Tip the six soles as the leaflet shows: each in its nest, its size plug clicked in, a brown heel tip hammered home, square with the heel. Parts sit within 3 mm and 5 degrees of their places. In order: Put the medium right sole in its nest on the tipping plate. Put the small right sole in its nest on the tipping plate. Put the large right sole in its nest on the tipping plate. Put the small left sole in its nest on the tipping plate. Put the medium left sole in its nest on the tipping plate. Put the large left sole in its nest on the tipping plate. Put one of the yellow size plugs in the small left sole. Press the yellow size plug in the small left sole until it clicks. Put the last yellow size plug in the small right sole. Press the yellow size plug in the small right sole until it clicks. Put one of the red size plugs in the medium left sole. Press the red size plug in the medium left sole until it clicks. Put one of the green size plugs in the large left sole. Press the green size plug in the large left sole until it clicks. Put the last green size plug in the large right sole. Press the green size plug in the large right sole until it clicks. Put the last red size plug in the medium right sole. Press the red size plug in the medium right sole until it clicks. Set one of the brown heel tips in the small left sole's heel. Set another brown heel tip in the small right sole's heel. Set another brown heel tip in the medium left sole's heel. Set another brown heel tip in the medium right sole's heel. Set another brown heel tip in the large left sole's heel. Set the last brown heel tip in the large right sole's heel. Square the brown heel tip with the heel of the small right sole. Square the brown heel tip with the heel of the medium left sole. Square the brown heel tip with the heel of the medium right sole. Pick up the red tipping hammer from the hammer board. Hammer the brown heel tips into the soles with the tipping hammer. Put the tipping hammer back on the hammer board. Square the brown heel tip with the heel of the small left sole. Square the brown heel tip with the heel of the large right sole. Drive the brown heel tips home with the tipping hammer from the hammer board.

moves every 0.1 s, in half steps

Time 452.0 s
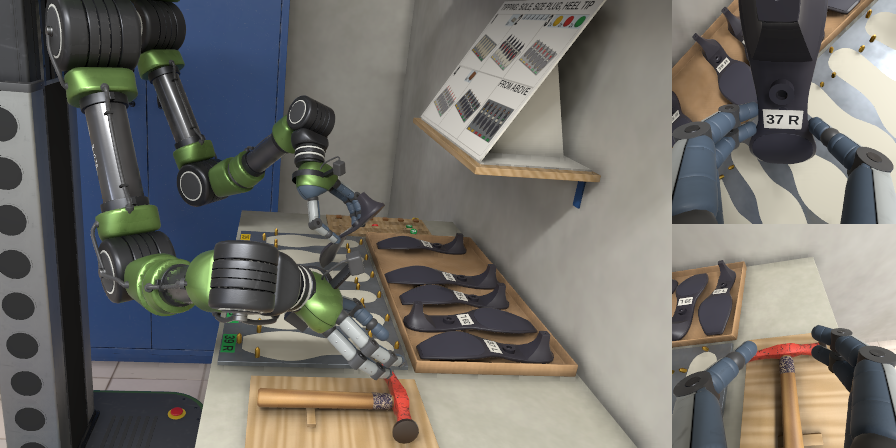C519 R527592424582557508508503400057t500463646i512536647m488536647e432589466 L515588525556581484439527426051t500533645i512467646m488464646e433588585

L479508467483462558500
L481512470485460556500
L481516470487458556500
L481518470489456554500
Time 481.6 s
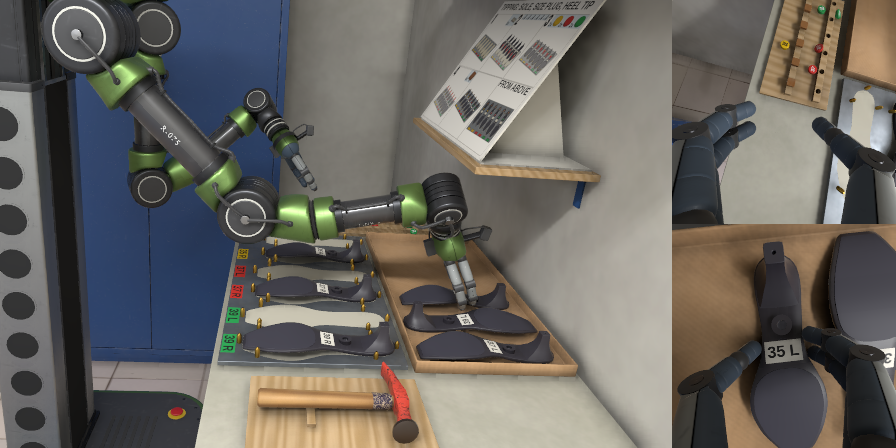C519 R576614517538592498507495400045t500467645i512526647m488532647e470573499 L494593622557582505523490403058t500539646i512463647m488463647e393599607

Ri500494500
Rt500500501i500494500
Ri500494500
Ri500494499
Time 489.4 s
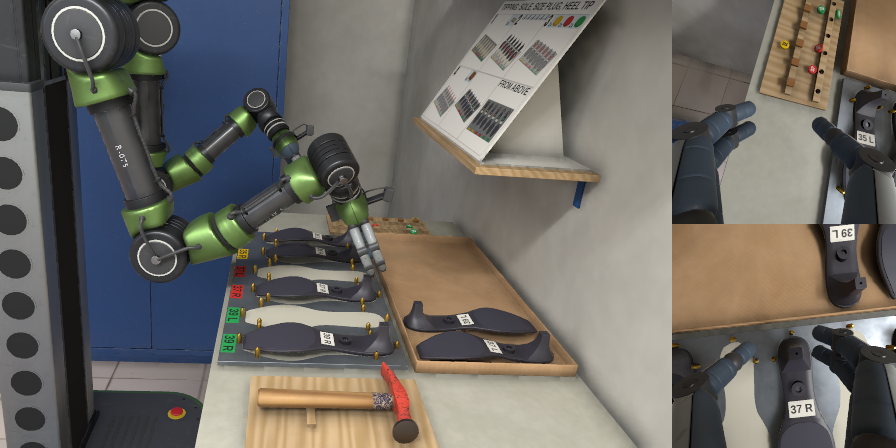C519 R531599513545589500507496400059t500461645i512537646m488537646e433595498 L493593622557582505523490403058t500539646i512463647m488463647e393599607

R555500359500500494500
R555500359500500494500
R555500359500498494500
R557500361
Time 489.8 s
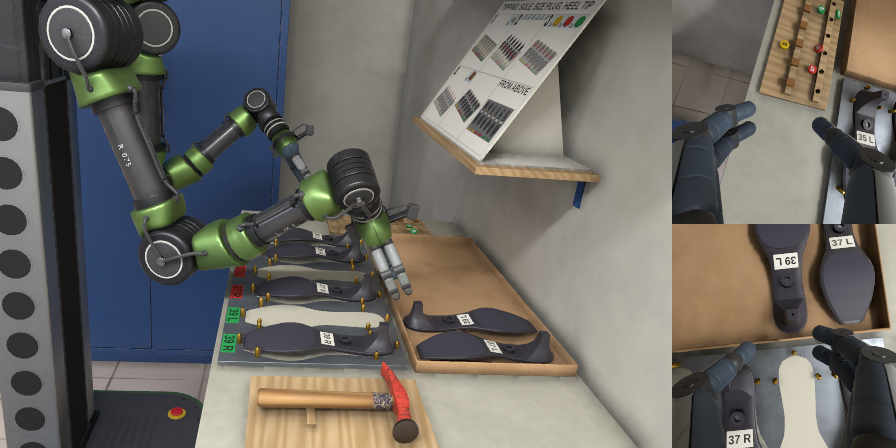C519 R540599491548588501508497400059t500461645i512537646m488537646e441592491 L493593622557582505523490403058t500539646i512463647m488463647e393599607

R559500363500500494500
R569504378500500496500
R584510398498500498500
R600516432498500502500
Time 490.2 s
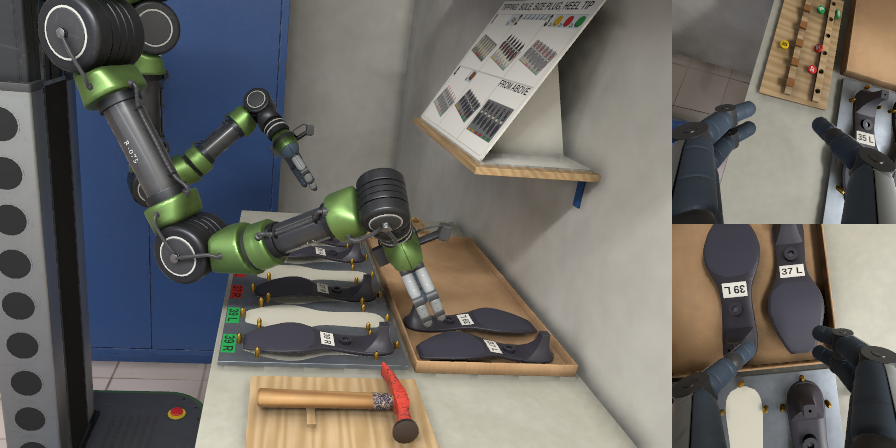C519 R552600472549587501508497400059t500461645i512537646m488537646e450586482 L493593622557582505523490403058t500539646i512463647m488463647e393599607

R611522465498500506500
R612528489498500508500
R608532505498500510500
R596536510498500512500
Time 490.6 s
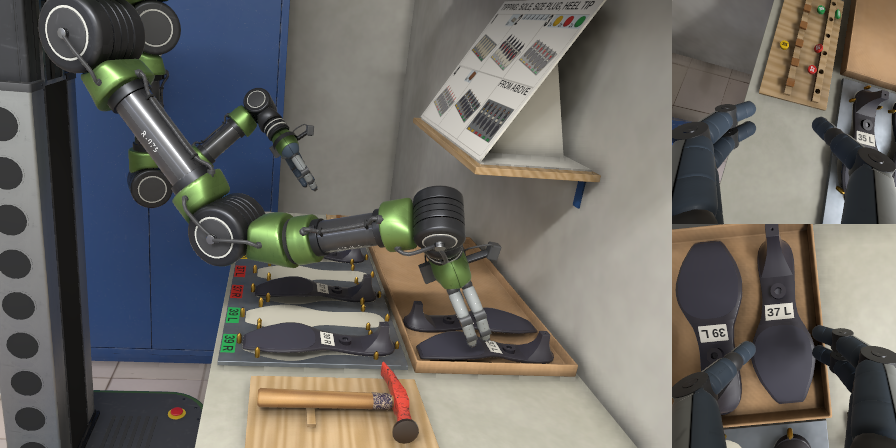C519 R570606469544590501508497400059t500461645i512537646m488537646e465575478 L494593622557582505523490403058t500539646i512463647m488463647e393599607

R576538510498500514500
R552532509498500514500
hold
R510508506
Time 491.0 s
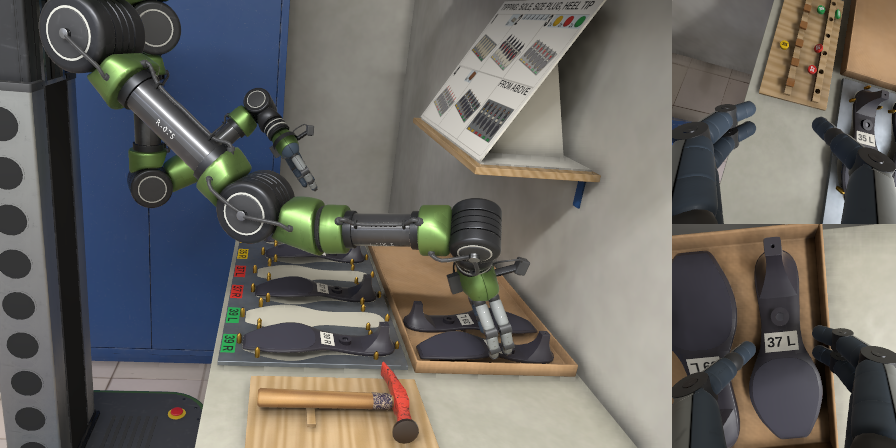C519 R579611470538593500509496400059t500461645i512537646m488537646e476563477 L494593622557582505523490403058t500539646i512463647m488463647e393599607

hold
hold
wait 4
R496496502
hold
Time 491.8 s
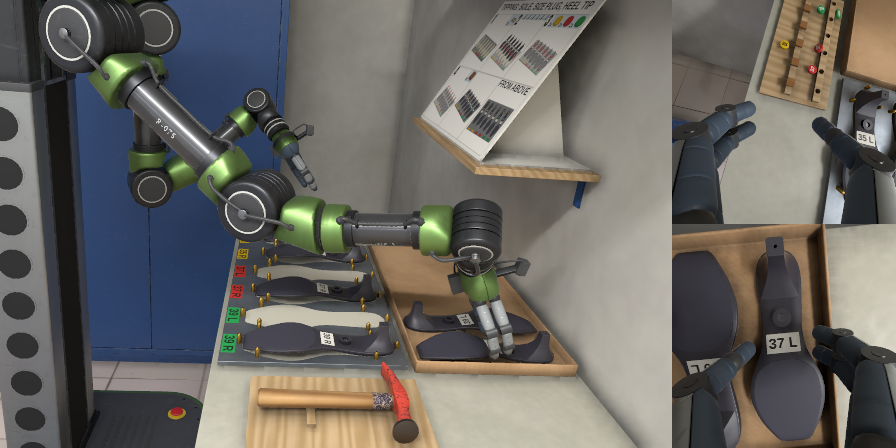C519 R579611470538593500509496400059t500461645i512537646m488537646e476563477 L493593622557582505523490403058t500539646i512463647m488463647e393599607

hold
hold
R502506502500500504500
R506512502498502508500
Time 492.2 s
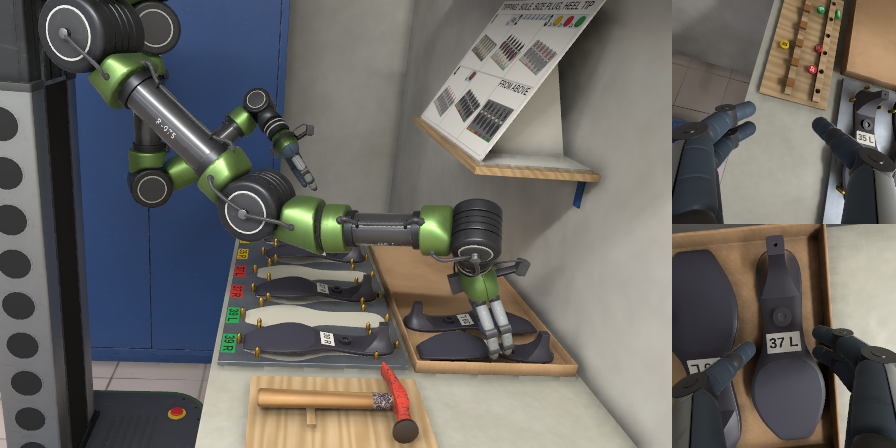C519 R579611471537593500509496400059t500461645i512537646m488537646e477563477 L493593622557582505523490403058t500539646i512463647m488463647e393599607

R508516502498502510500
R508518500498502510500
R504512500
R500506500500500504500
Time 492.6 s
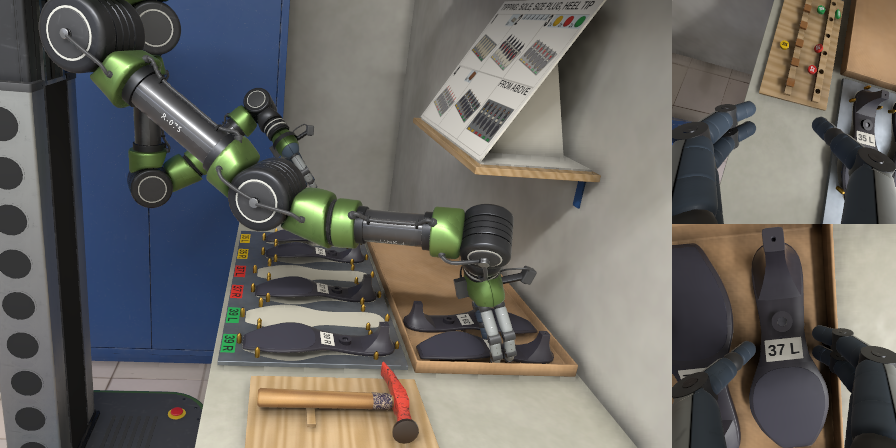C519 R580614471532595498508496400059t500461645i512537646m488537646e480558477 L494593622557582505523490403058t500539646i512463647m488463647e393599607

R498500502500500502500
hold
hold
R498498500
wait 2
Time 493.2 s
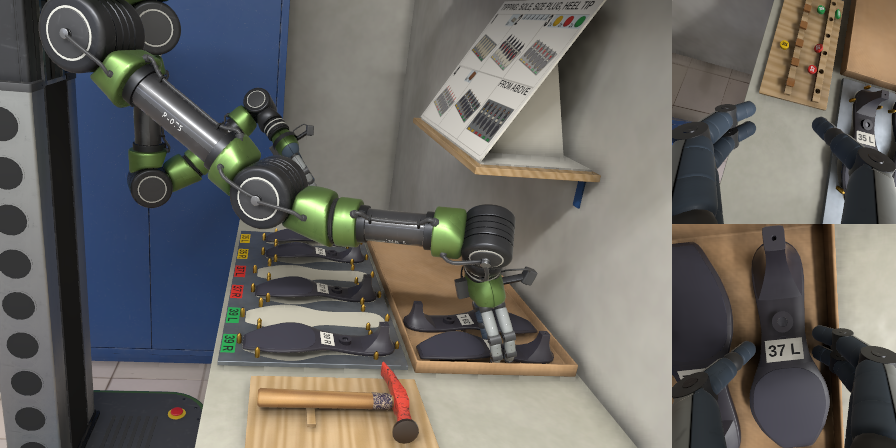C519 R581614471531595499508496400059t500461645i512537646m488537646e481557477 L493593622557582505523490403058t500539646i512463647m488463647e393599607

Rt500505500i500495500m500495500
hold
Rt500505500i500495500m500495500
Rt500505500i500495500m500495500
